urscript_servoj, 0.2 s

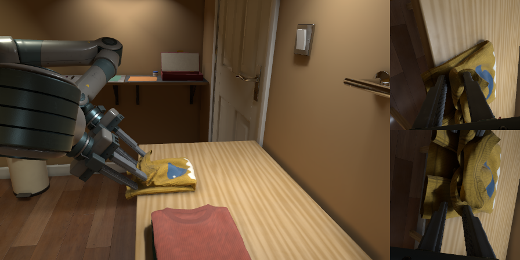R joints 94 28 -118 136 -156 80 28, 572 -64 818, 72 19 -67, 68 0 73, 26. L joints 93 30 -117 137 24 -82 28, 571 75 819, 72 -17 -67, 68 0 73, 29. Torso joints 593. Base. Camera 598 -762 1215, 17 93 -34, 99 -17 3
servoj([1.6342, 0.4971, -2.0563, 2.3759, -2.7246, 1.3996, 0.4964]) # right
rq_move(204) # right
servoj([1.6272, 0.5174, -2.0486, 2.3890, 0.4210, -1.4249, 0.4844]) # left
rq_move(197) # left
set_torso([0.593])
set_base([0.000, 0.000, 0.0000])

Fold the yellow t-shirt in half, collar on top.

servoj([1.6638, 0.5055, -2.0380, 2.3590, -2.6830, 1.3700, 0.4729]) # right
rq_move(145) # right
servoj([1.6579, 0.5258, -2.0301, 2.3712, 0.4644, -1.3947, 0.4600]) # left
rq_move(135) # left
